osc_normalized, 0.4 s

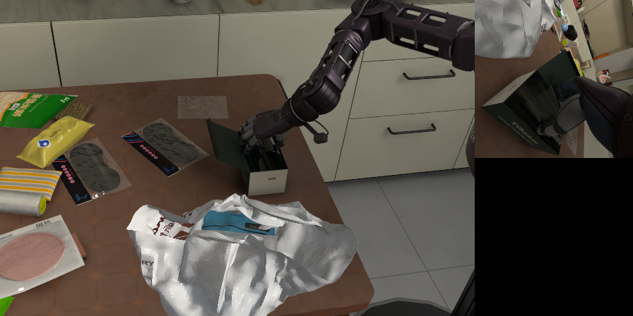R 516 -161 868, 10 -32 -94, 96 28 0, 62, tips 13 5 105, 17 80 106, 4 78 105, -11 75 102, -23 89 84. Base. Camera 528 873 1720, 3 -76 -65, -99 -9 6

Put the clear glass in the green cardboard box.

[-0.002, -0.001, -0.002, 0.000, 0.000, 0.000, -0.60, 0.004, -0.186, 0.024, 0.004, 0.096, -0.011, 0.001, 0.080, 0.007, -0.001, 0.037, 0.000, 0.000, 0.017, -0.011, 0.000, 0.000, 0.000]
